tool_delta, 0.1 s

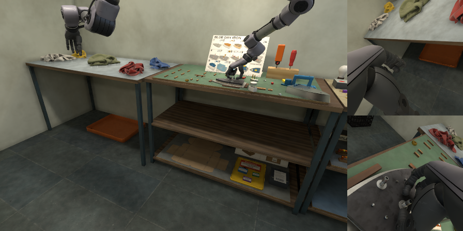R 388 323 1223, -4 100 -1, -97 -3 25, 14, tips 15 26 109, 23 66 110, 5 44 73, -11 40 65, -27 37 59. L -545 156 1167, 0 100 0, 47 0 -88, 96, tips 15 12 123, 26 -105 124, 5 -106 125, -16 -106 122, -40 -102 103. Base. Camera 1141, 0 43 90, 100 -1 0

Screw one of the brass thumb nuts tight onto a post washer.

R500500491500500500499t500500500i500500500m500500500r500500500l500500500 L500500500
